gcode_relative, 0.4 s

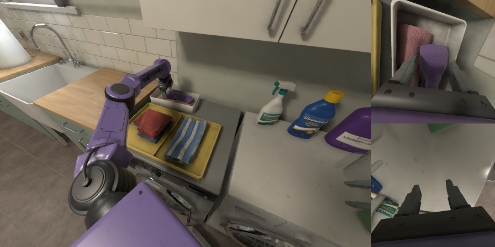R 579 -263 96, 16 37 -91, -92 -28 -27, 54. L 603 666 78, 26 23 -94, 87 36 33, 70. Base. Head 42 46. Camera 110 54 573, 52 46 -72, 67 -74 0

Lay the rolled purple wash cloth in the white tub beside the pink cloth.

T2 G91 G1 X2.0 Y-1.8 Z-16.8 A0.9 B2.0 C0.3 S69.9
